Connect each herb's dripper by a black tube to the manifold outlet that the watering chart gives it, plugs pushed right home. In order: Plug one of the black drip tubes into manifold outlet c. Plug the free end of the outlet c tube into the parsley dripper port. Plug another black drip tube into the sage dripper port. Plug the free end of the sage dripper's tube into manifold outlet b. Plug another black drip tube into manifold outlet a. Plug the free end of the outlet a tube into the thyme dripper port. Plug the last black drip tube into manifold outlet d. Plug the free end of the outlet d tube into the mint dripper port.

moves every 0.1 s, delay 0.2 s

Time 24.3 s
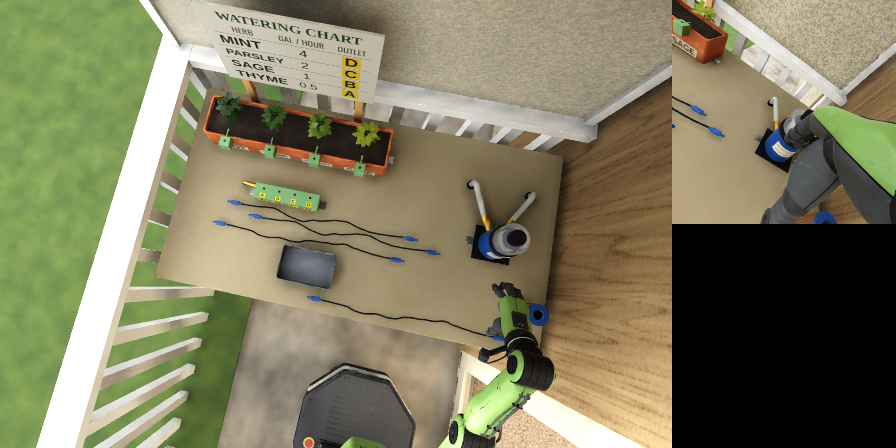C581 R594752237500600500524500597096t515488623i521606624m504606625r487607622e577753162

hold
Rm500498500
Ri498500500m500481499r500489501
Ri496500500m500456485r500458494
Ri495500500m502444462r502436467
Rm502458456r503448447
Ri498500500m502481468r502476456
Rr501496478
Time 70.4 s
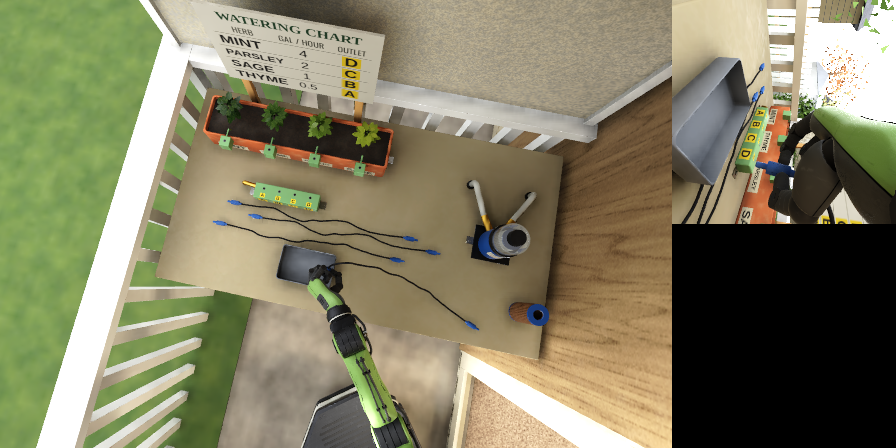C581 R488777269525550583406491533002t519533607i522555610m507545562r490543555e529770159

R495503511499498495500t502509494i501485489
R498501503t500511493i503484489
Rt499507496i502487492
Rt498504497i502489494
hold
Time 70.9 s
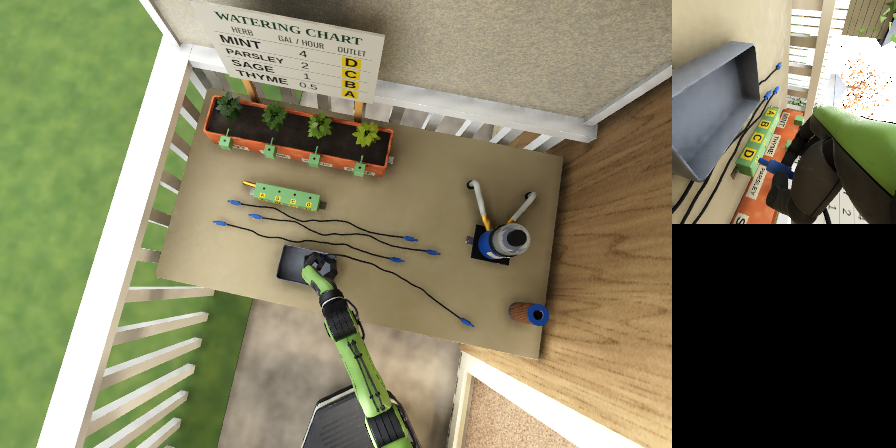C581 R486778275526549583405500530002t521533606i519555609m507545562r490543555e527764164

Ri501489493 B505500500
Ri500488492 B515500500
B529500500
B543500501
B554500502
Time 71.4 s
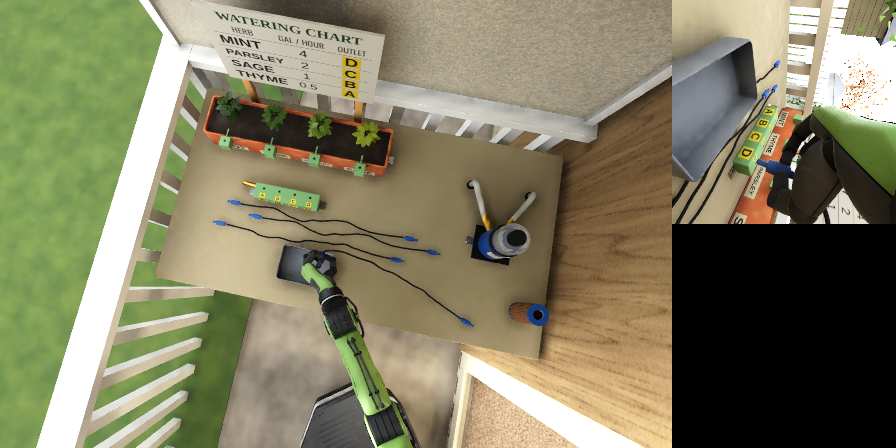C581 R484778280526549583405500530002t520533607i518555610m507545562r490543555e524764169

B560500502
B563500502
R500499500 B563500501
B559500501
B551500500
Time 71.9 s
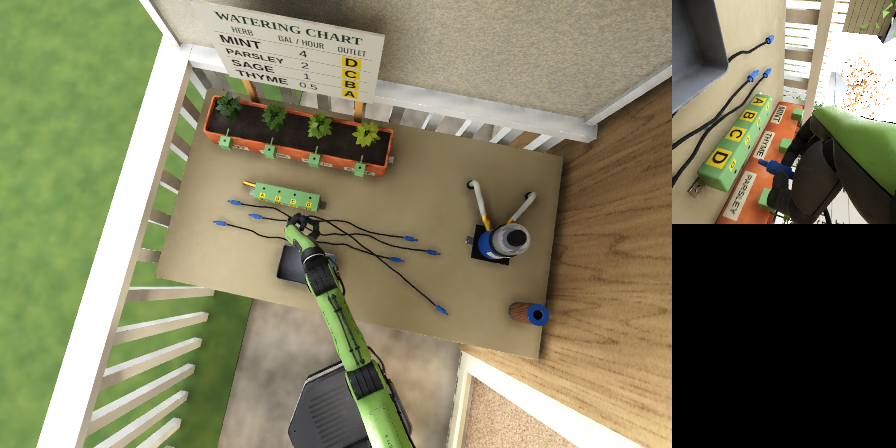C581 R471778309526549583405500530002t520533607i518555610m507545562r490543555e511764198

B541500500
B529500500
B515500500
hold
hold
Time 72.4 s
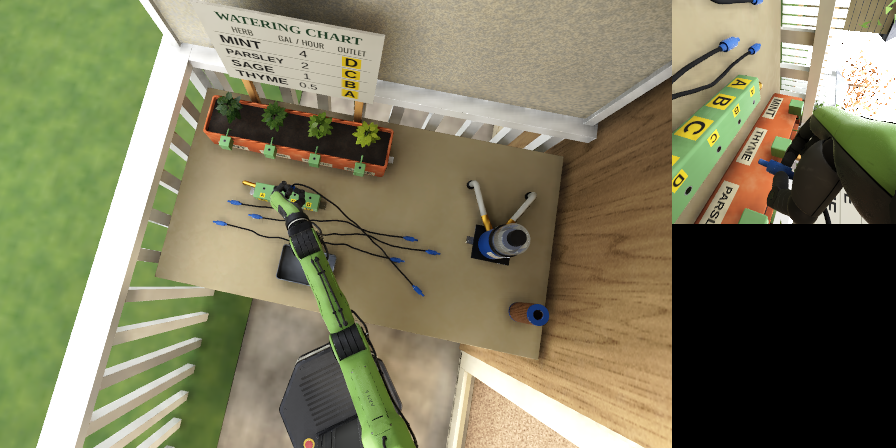C581 R462779327526549583405500530002t520533607i518555610m507545562r490543555e503764215

Rt498504497
hold
hold
hold
hold
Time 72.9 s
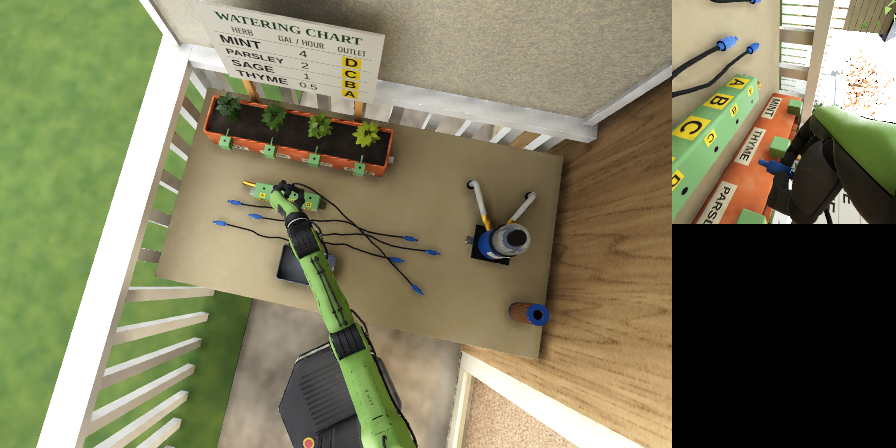C581 R462778326526549583405500530002t520533607i518555610m507545562r490543555e503764215

Rt497503498i503488492
hold
hold
R500502499
R500505499
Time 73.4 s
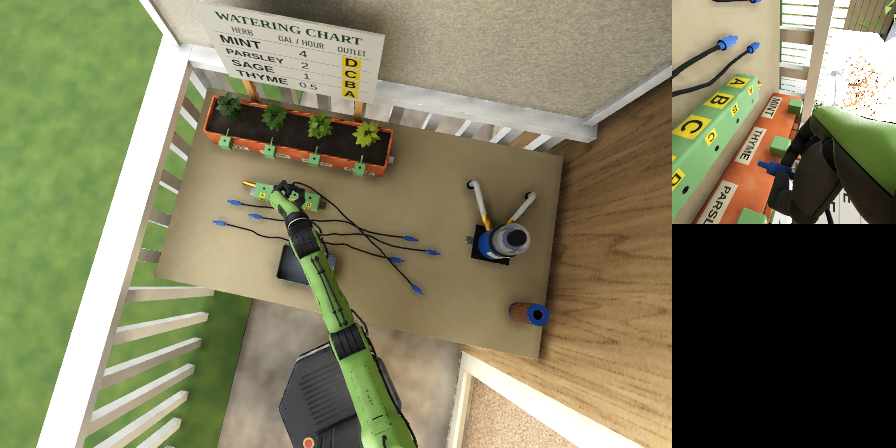C581 R463778326526549583405500530002t519533607i518555609m507545562r490543555e504764215

R500507499
R500507500
R500505500
hold
hold
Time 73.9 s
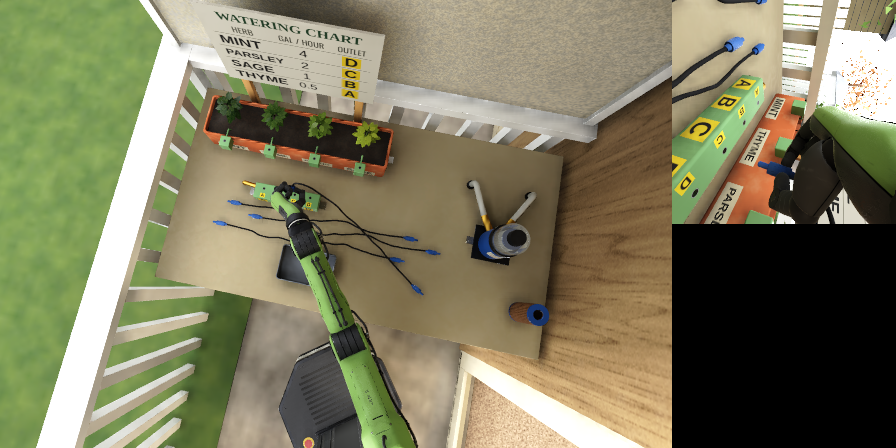C581 R463781326526549583405500530002t519533607i518555609m507545562r490543555e504764215

hold
hold
hold
R499499500
hold
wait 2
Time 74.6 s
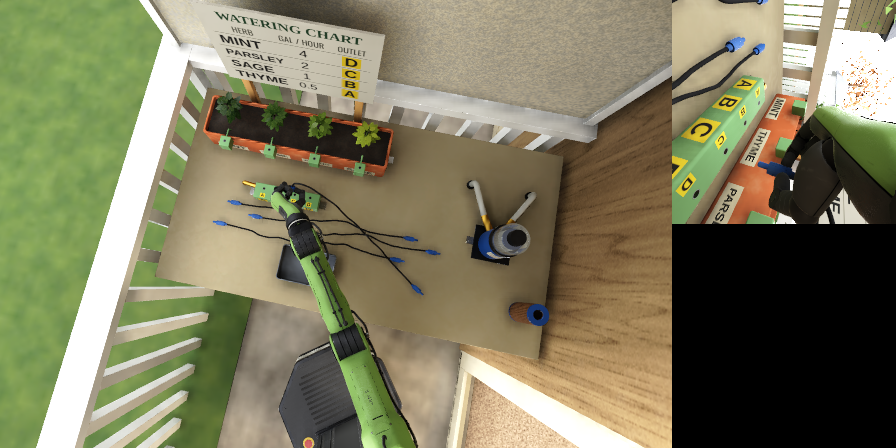C581 R462781326526549583405500530002t518533607i518555609m507545562r490543555e504764215

hold
R499505499502499500500
R499511499503499499500t498504496
R499517498504498499500
R499518499505498499500
R499517498503499499500
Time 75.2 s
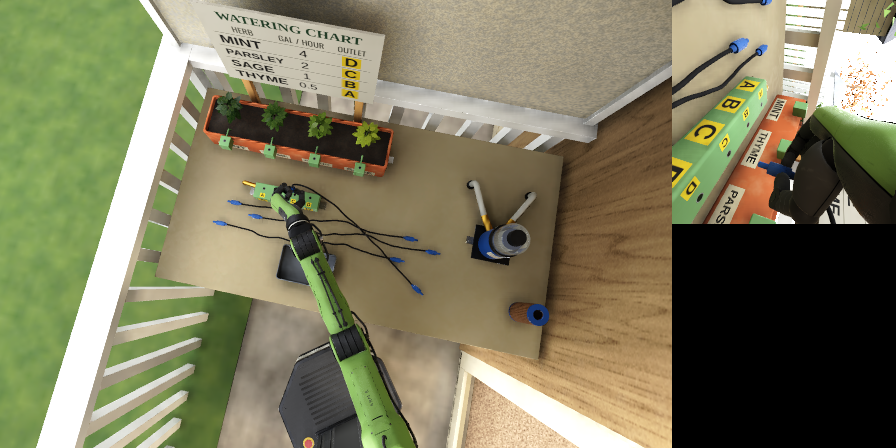C581 R462784326526546585404500529002t518533607i518555609m507545562r490543555e504766213

R499511499
R499509500
R500507500
R500504500
R500503500
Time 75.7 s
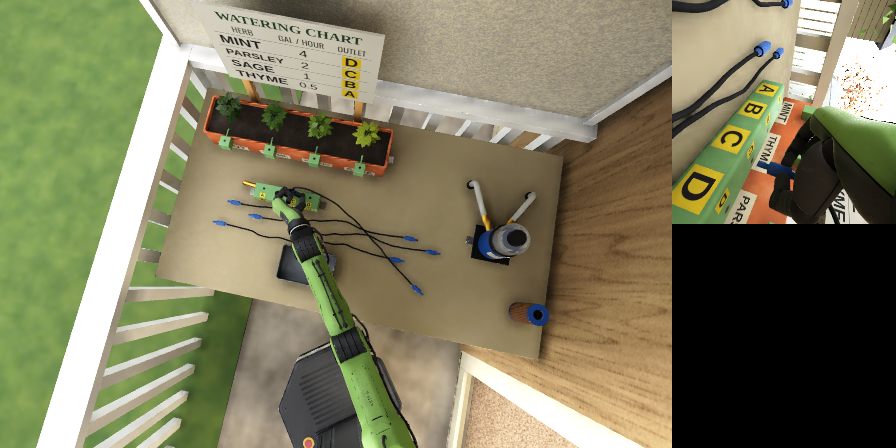C581 R462791325525543587404500528002t518533607i518555609m507545562r490543555e504767212

R500503500
R500503500
R500503500
R501504500
R502505499
